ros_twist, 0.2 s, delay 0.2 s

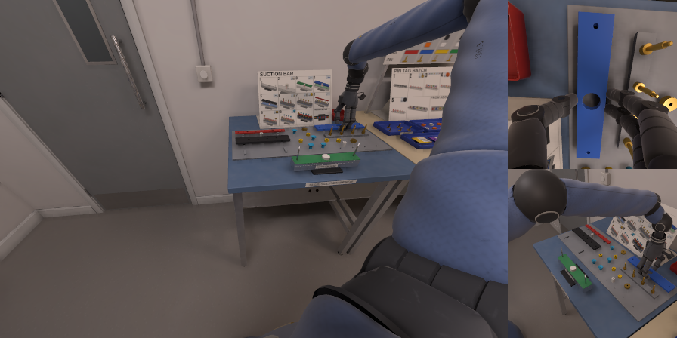R 687 -876 27, -1 -1 -100, -93 38 0, 46, tips 0 -37 177, 15 32 178, -15 32 178. Base. Camera 130 -48 427, 69 -36 -63, -47 -88 0

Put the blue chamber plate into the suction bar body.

twist: {linear: {x: 0.002, y: -0.005, z: 0.021}, angular: {x: 0.00, y: 0.00, z: 0.00}}
gripper: {position: 0.029}
thumb: {thumb_x: 0.000, thumb_y: 0.000, thumb_z: 0.000}
index: {index_x: 0.000, index_y: 0.000, index_z: 0.000}
middle: {middle_x: 0.000, middle_y: 0.000, middle_z: 0.000}
cmd_vel: {linear: {x: 0.000, y: 0.000}, angular: {z: 0.00}}
